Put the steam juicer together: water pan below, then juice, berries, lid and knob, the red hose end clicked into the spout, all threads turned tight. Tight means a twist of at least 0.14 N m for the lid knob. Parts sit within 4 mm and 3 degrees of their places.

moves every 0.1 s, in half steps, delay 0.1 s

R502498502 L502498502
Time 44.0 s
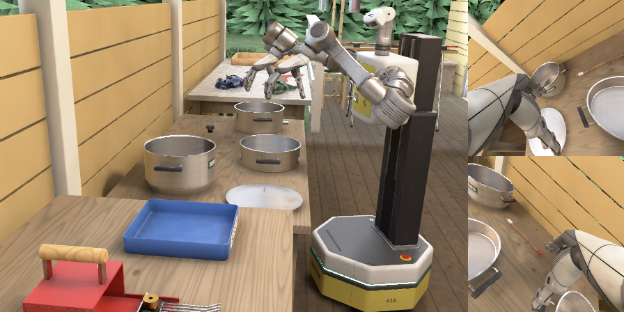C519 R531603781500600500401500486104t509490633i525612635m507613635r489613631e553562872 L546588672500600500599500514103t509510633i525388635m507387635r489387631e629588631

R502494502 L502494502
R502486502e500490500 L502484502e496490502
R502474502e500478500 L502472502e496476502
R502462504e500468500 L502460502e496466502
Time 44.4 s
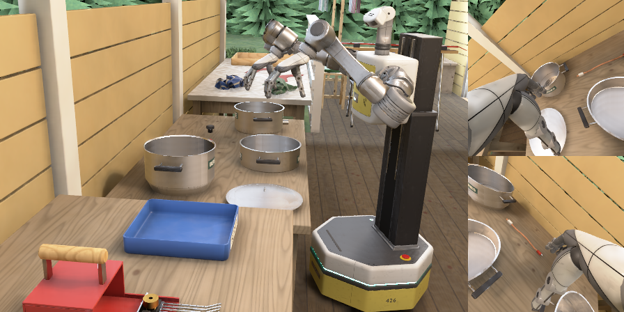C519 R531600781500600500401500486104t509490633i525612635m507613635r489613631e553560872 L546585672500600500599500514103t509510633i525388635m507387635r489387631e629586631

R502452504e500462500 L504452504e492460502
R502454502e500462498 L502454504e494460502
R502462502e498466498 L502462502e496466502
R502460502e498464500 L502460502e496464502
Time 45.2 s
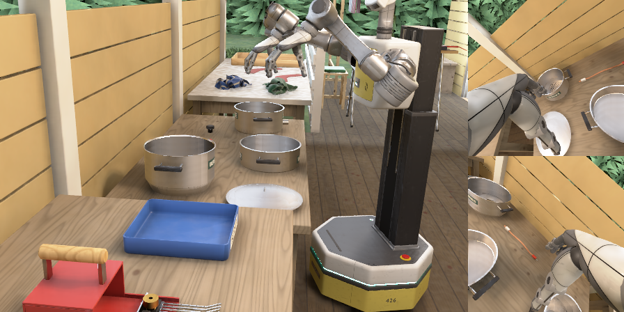C519 R531582781500600500401500486104t509490633i525612635m507613635r489613631e553542871 L546566672500600500599500514103t509510633i525388635m507387635r489387631e629568631

R502464502e498468500 L502462502e496466502
R500460502e498464500 L502460502e496464502
R502454504e500458500 L502454502e496458502
R502458504e500462500 L502458502e498462500
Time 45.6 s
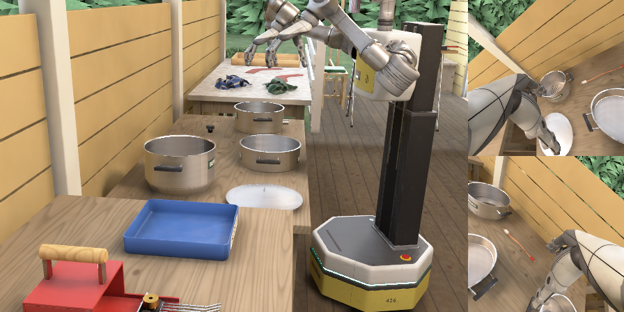C519 R531573781500600500401500486104t509490633i525612635m507613635r489613631e553534872 L546558672500600500599500514103t509510633i525388635m507387635r489387631e629560631

R502462502e498466500 L504462504e496466502
R502458502e498462498 L502456504e496462502
R502454502e500458500 L502452502e496456502
R502460502e500464500 L502458502e496462500
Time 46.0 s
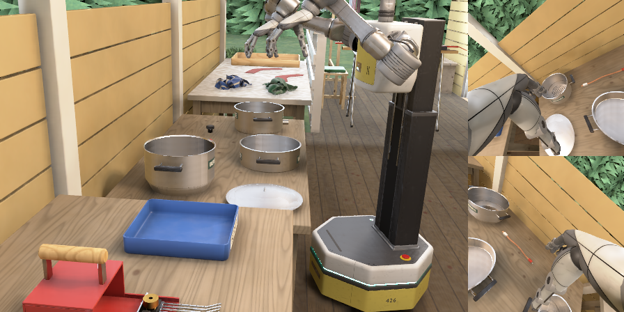C519 R531564781500600500401500486104t509490633i525612635m507613635r489613631e553525872 L546549672500600500599500514103t509510633i525388635m507387635r489387631e629551631

R502470504e498472500 L504468504e496472502
R502480502e498478500 L502478504e500478502
R502490502
hold
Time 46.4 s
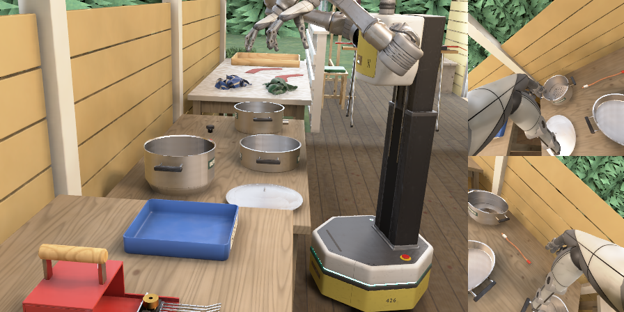C519 R531560781500600500401500486104t509490633i525612635m507613635r489613631e553520872 L546545672500600500599500514103t509510633i525388635m507387635r489387631e629546631

hold
hold
hold
B500501501
B499509508
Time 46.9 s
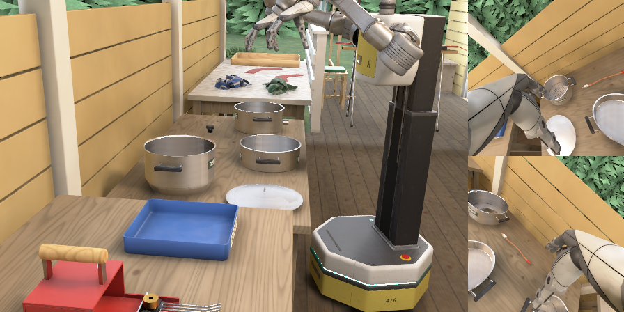C519 R531560781500600500401500486104t509490633i525612635m507613635r489613631e553520871 L546545672500600500599500514103t509510633i525388635m507387635r489387631e629546631

B498521520
B497535533
L507502484 B495547543
B494555550
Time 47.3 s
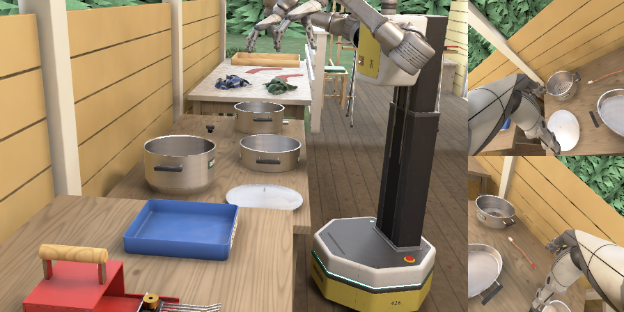C519 R534560763500600499402500479104t509490633i525612635m507613635r489613631e549520847 L556545655500600499598500521103t509510633i525388635m507387635r489387631e647546615

B493557552
B493555551
B494550547
B496540538
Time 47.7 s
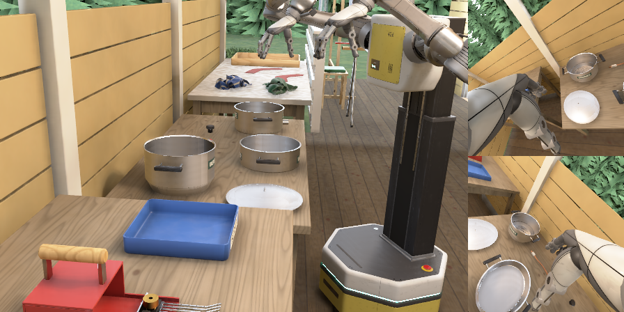C519 R546560717500600501406500465104t509490633i525612635m507613635r489613631e548520807 L585545614500600501594500535103t509510633i525388635m507387635r489387631e678546591

B497527526
B499513513
hold
hold
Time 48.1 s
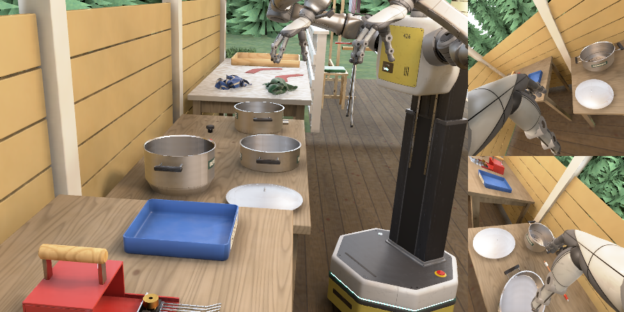C519 R553560700500600501409500459104t509490633i525612635m507613635r489613631e548520794 L599545599500600501591500541103t509510633i525388635m507387635r489387631e688546584

hold
hold
hold
hold
